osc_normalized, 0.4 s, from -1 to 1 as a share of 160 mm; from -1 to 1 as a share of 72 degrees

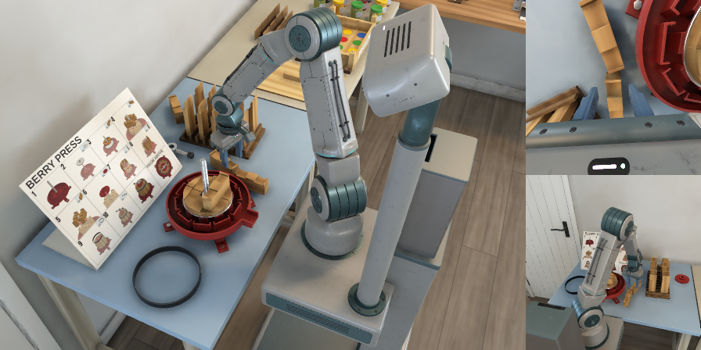R 421 -136 77, 0 0 -100, 33 94 0, 47. Base. Camera -96 795 1146, 28 -62 -73, -91 -40 0

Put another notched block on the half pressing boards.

[0.000, 0.000, -0.065, 0.000, 0.000, 0.000, 0.14, 0.000, 0.000, 0.000]
